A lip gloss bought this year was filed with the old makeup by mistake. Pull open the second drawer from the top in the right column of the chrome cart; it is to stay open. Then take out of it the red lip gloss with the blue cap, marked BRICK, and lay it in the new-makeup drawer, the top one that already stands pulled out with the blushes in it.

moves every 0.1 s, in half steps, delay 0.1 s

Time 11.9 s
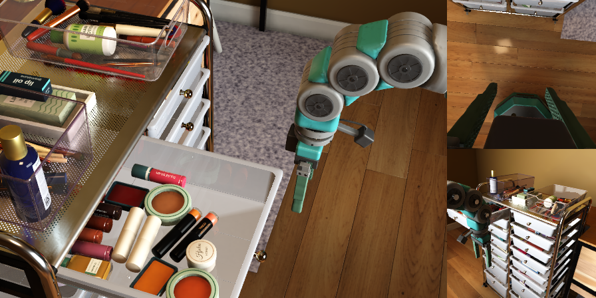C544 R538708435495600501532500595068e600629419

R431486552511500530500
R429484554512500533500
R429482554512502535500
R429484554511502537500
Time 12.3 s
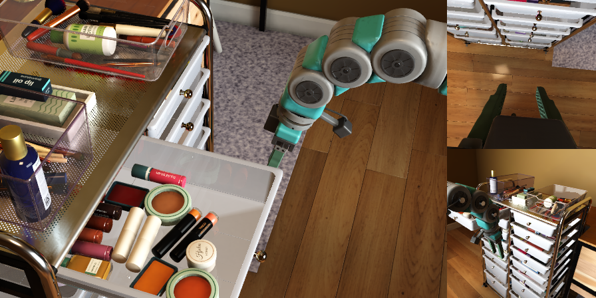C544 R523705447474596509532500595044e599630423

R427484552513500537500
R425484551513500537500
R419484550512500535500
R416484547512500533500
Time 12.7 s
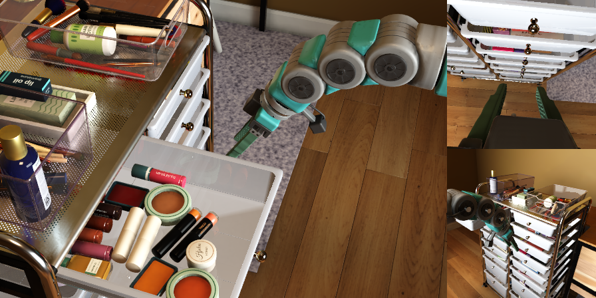C544 R507702458451585517533500594044e599632426

R421490540510500524500
R433492530504500513500
R449492521
R467498514
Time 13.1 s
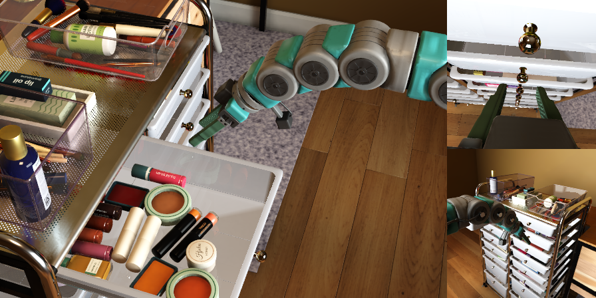C544 R492700465441578521533500594044e591637431

R482496507
R493496503
hold
hold
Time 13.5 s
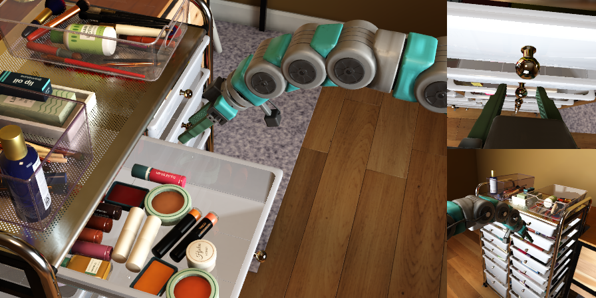C544 R486700467440577521533500594044e586639433

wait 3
R504496501
hold
hold
R502496502500500502460
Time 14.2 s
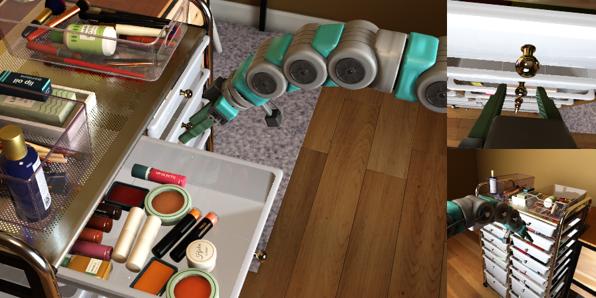C544 R487700467440577521533500594044e587639433

R502496502500500502460
R502498500500500500460
hold
R502496502500500500461
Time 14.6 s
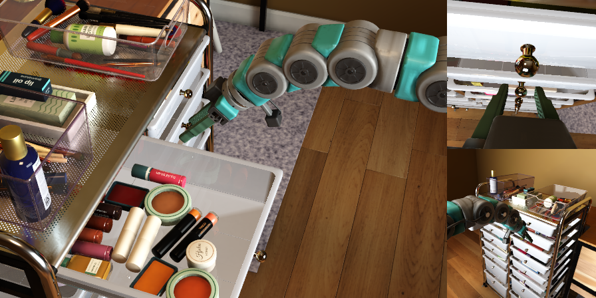C544 R487700467439577521533500594034e587639433

R502496502
hold
hold
hold
R513498498
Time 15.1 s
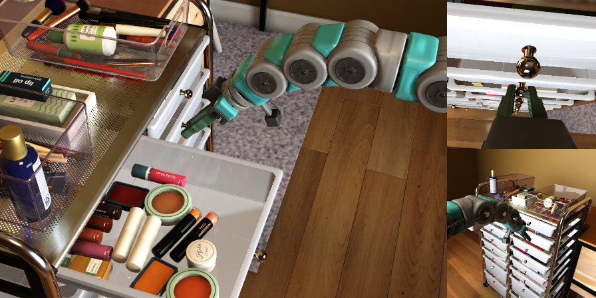C544 R487700467439577521533500594017e587639433

R525498495
R545498488
R560498483
R575498477
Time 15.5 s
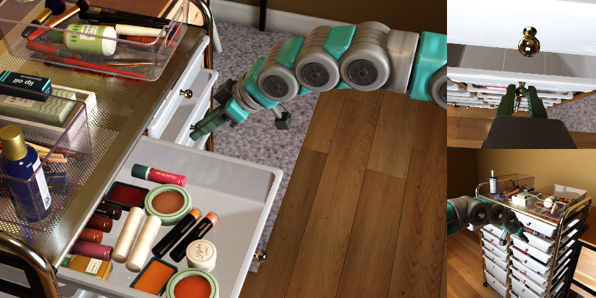C544 R492700465439576521533500594017e591637431

R588498474
R595498471
R597498471
R595498471
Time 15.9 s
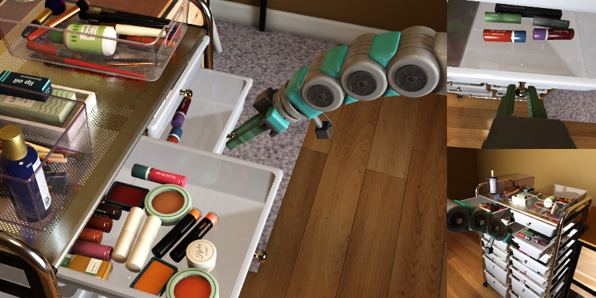C544 R510700459438576521533500594017e607631426

R595496471
R595496471
R593496471
R588496474
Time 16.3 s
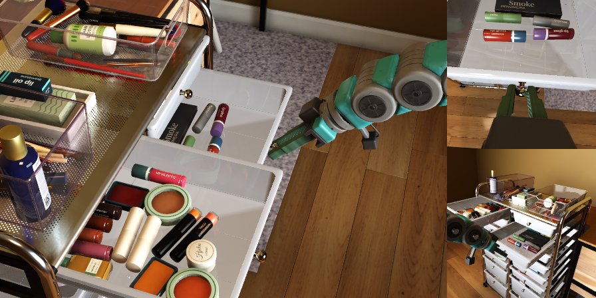C544 R530700452439576521533500594017e625627419

R575496477
R560496483
R545496488
R530496493
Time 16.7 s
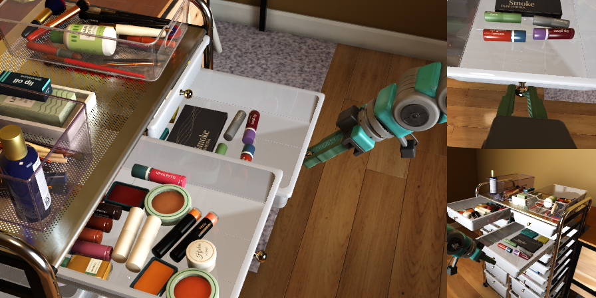C544 R543700448439576521533500594017e640626414

R517496497
hold
hold
R502498500500500500500
hold
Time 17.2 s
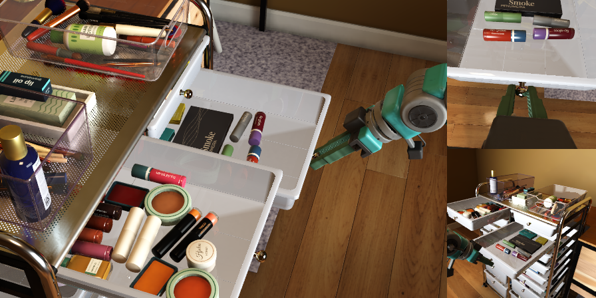C544 R545700447439577521533500594017e643626413

hold
hold
R502498500500500500517
hold
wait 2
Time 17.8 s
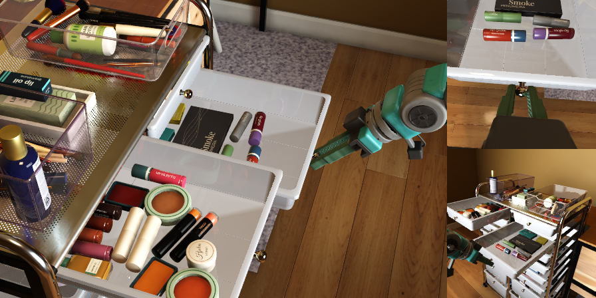C544 R545700447439577521533500594018e642626413

hold
hold
R504498501
R517480497502496498500
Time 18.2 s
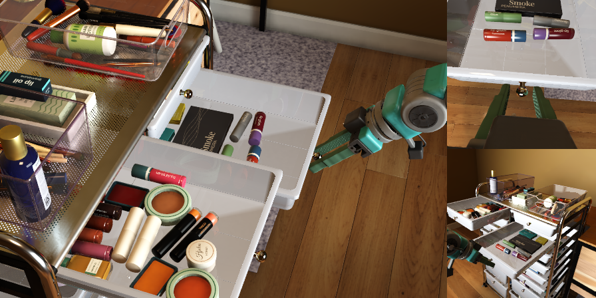C544 R546700447439577521533500594034e642626413

R530460493505490495500
R528442489508474487500
R520432492512460480500
R507430497514452478500
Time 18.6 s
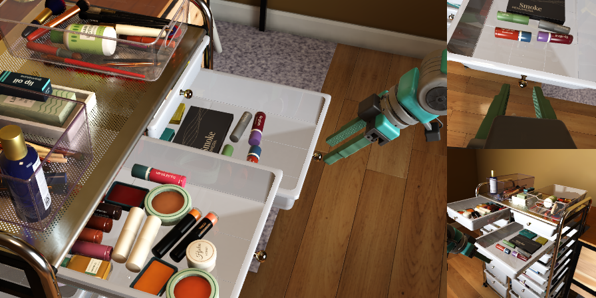C544 R551690445442580516519493598034e648623415

R493434503516446481500
R474448507515444483500
R457466510514444482500
R445486512511442484500
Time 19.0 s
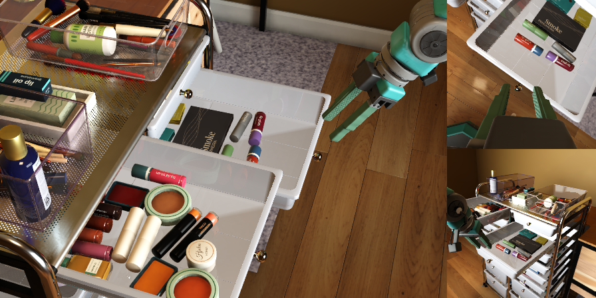C544 R548677445450587504477483596034e645619428

R441496513510442488500
R441504513510442492500
R441510511507440493500
R443518514505440495500
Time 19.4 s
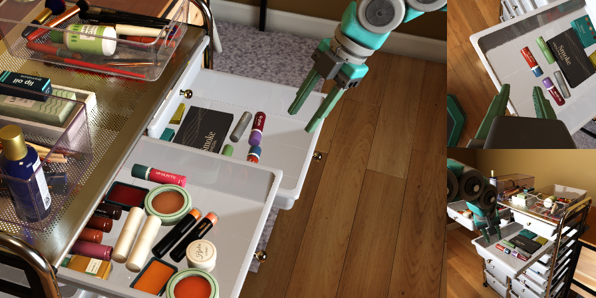C544 R536677448460591490436480574034e624622439

R443528512505442497500
R449536511504446499500
R456538508502452500500
R466534508502464502500
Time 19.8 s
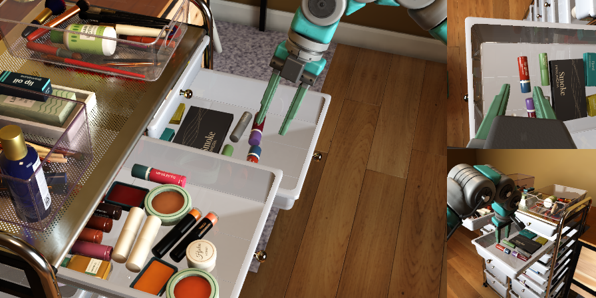C544 R523683450470592477410481540034e601631445

R475528505500474502500e451530513
R485514503500486502500e472516511
R495504503e489506504
Re498500502
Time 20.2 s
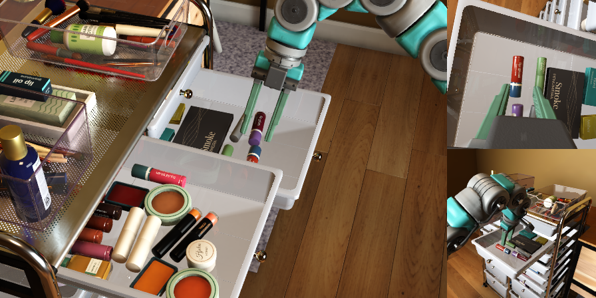C544 R518689452473592472405480524034e590638447

R502500500500500500500
hold
hold
hold
R499518494499500496500
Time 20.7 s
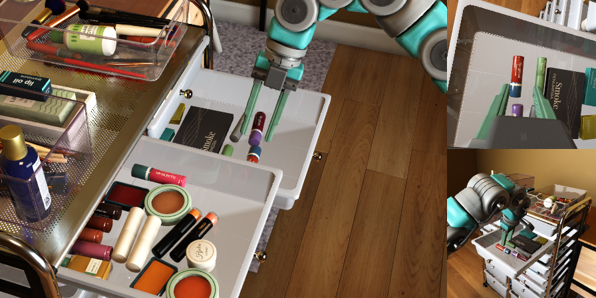C544 R518689452473592472405480524034e590638447

R496538487496500489500e477514504
R495550483495500485500e468514508
R495550483495500485500
R499538486496500489500
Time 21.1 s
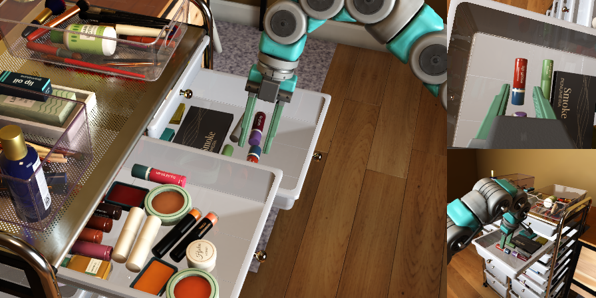C544 R517696449480593470404488525034e586640448

R500524490498500491500
R503510496
hold
hold
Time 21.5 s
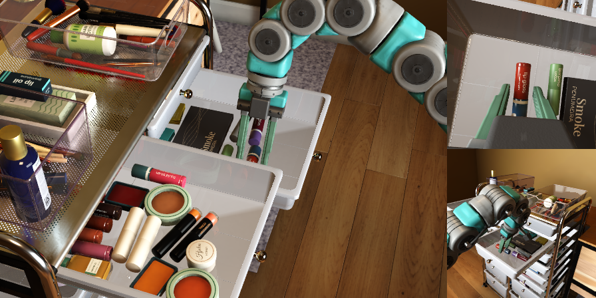C544 R517703447487594468403495525034e582643448

hold
R502500500500500500481
hold
hold
hold
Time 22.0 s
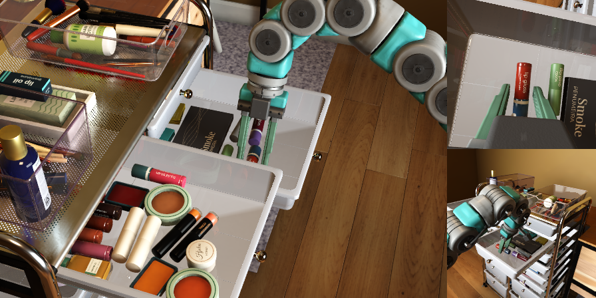C544 R517703447487594468403495525034e582643448

hold
hold
R500494500
R500476500501500506500
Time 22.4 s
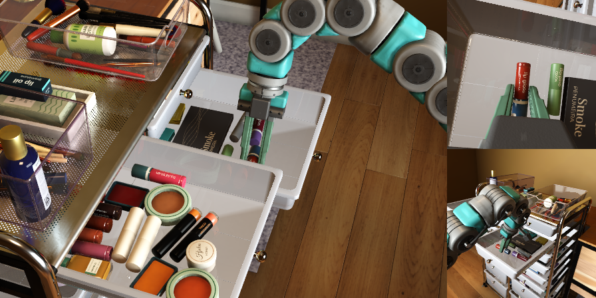C544 R517703447487594468403495525021e582643448

R500454502502502513500
R498434502504516511490
R496426499505534507500
R496426497506548503500
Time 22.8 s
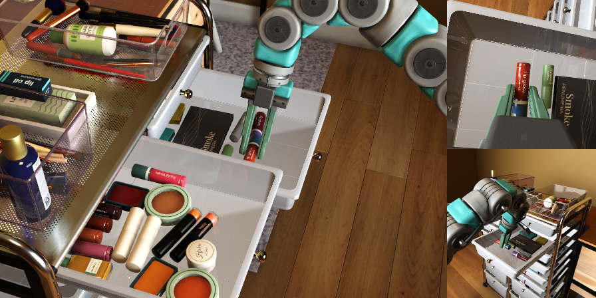C544 R517696447481593470404489527021e586639446

R496430497504556501500
R495436495500558502500
R495440493497558504500
R498442491497560506500
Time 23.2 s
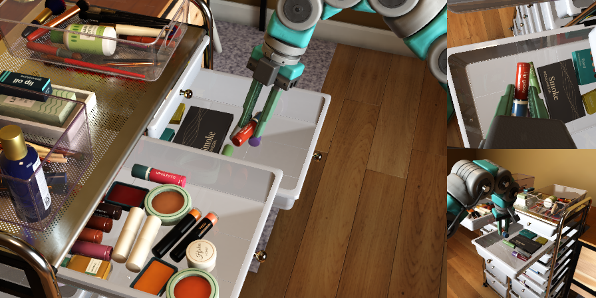C544 R515679446469594484425486564020e591632439

R498444487497560506500
R498448479495558507500
R493456472492558509500
R492462464490558508500
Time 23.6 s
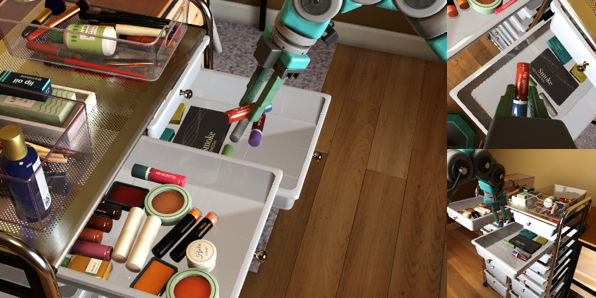C544 R514667443461592497461486591020e594626430

R492470456490558508500
R490482447490558508500
R489490439490556508500
R490494435490546510500
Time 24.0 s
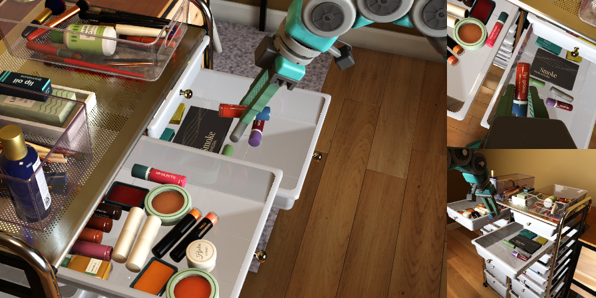C544 R511660433457590510506492599020e595624417

R491496437492534509500
R495494448495520505500
R495494460
R498498477
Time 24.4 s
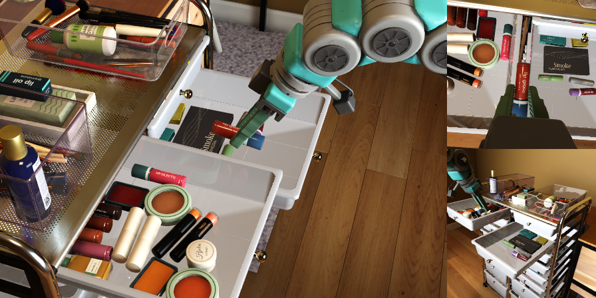C544 R509660419455588518533498594020e594624406

hold
hold
hold
R501502484
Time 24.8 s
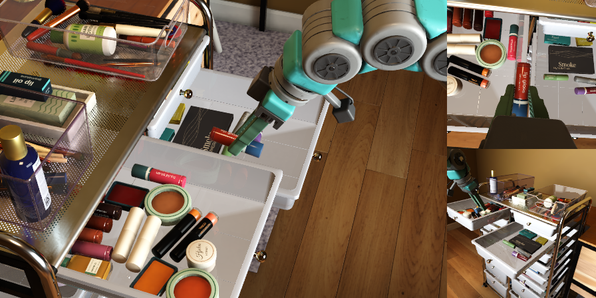C544 R508660416455588517533498594020e594625404

R499510463498500500500
R497524451495500495500
R499540451492498490500
R501558464490498486500
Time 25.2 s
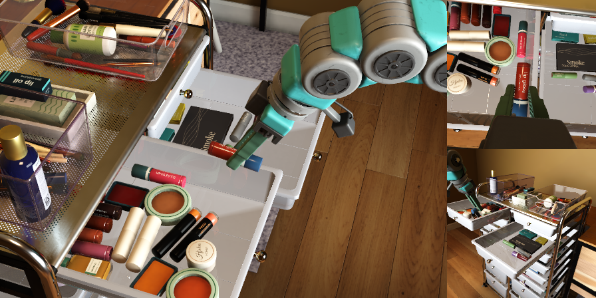C544 R508663409457589516533499594020e592626401

R504566478493500482500
R503560493496500487500
R504546499
R508532501498500498500
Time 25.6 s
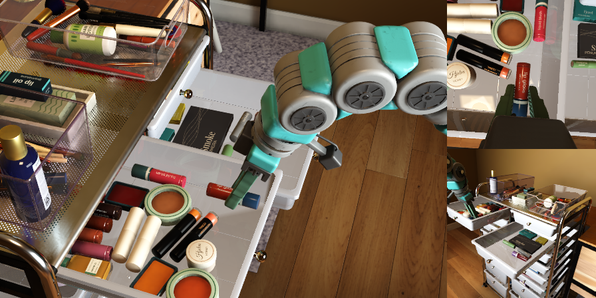C544 R507677403467594511532500595020e588629400

R502522500
R500512502
hold
hold
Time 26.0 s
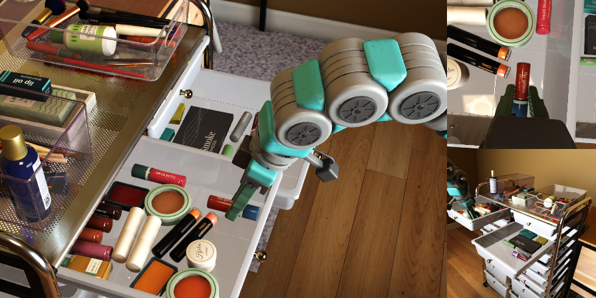C544 R508683403468594511532500595020e589629400

hold
R504498501500500500510
R504498501500500500508
hold
hold
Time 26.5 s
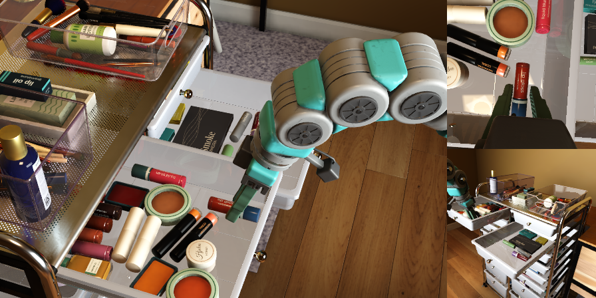C544 R508682403468594511532500595029e590629400

R502496502
R502482502
R502464500500500502500
R500448500501500506500
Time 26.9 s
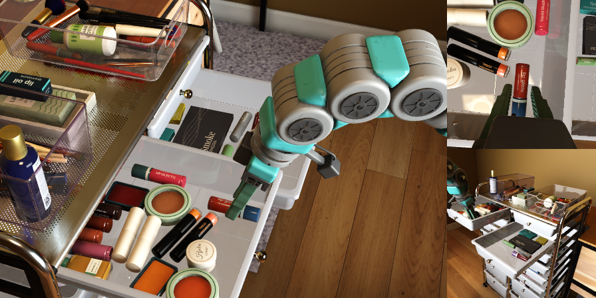C544 R508680403468594511532500595028e589629400

R498432502500500512500
R502422502499500518500
R506412501498500522500
R532422502499500516500
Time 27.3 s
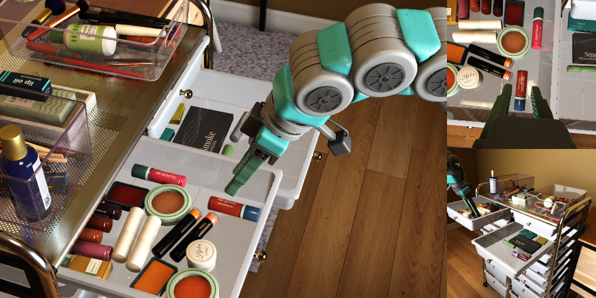C544 R508664403458590510532504595028e591627400

R556442504500500508500
R572464505500500500500
R579482504499500494500
R568494505500500492500
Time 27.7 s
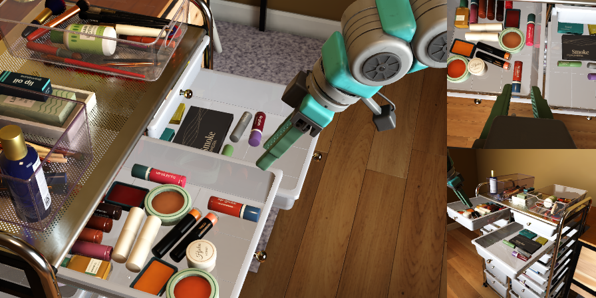C544 R520654404454588510532506595028e604619401

R554496504501500492500
R530498502
hold
hold
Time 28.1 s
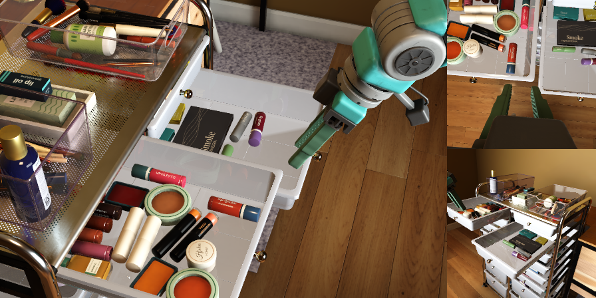C544 R530654404458590511532504595028e613616401

hold
hold
hold
hold
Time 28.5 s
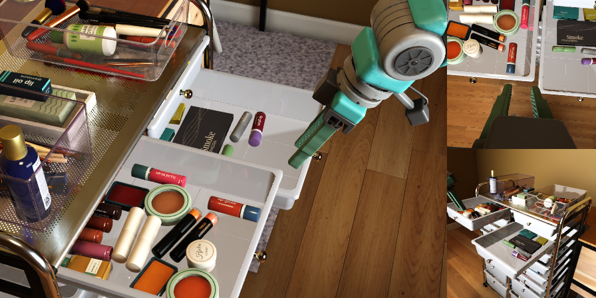C544 R530654404458590511532504595028e613616401

hold
hold
hold
hold
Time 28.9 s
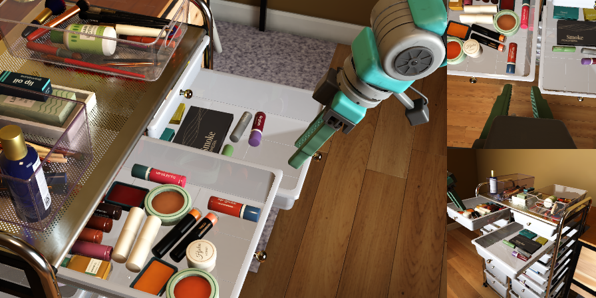C544 R530654404458590511532504595028e613616401

hold
hold
hold
hold
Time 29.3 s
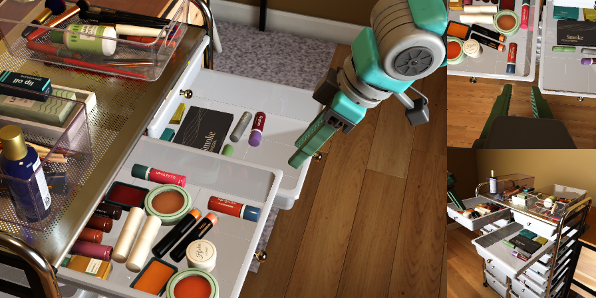C544 R530654404458590511532504595028e613616401

done
